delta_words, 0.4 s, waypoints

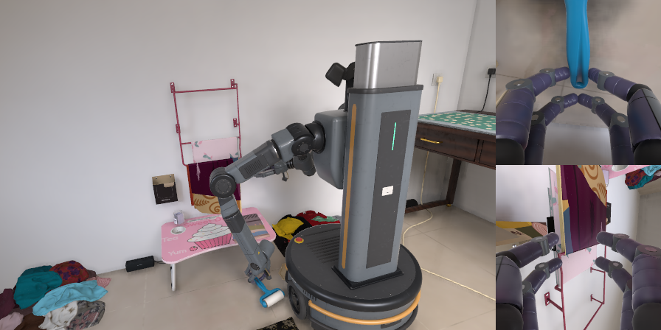R 27 510 1448, -90 24 35, -37 -1 -93, 56, tips 22 -38 175, 22 37 176, -22 37 176, -22 -37 176. L -12 1052 1234, -20 90 38, -86 2 -50, 24, tips 22 22 176, 22 -21 176, -22 -8 172, -22 8 172. Camera 1102, -2 32 95, 100 5 0

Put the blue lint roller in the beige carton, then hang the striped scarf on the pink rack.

R right 6 near 14 tipright 1 close 1t500500500i500500500m500500500r500500500 L left 10 up 70 near 40 tipaway 0 close 15t501484494i500522491m500510496r500491496
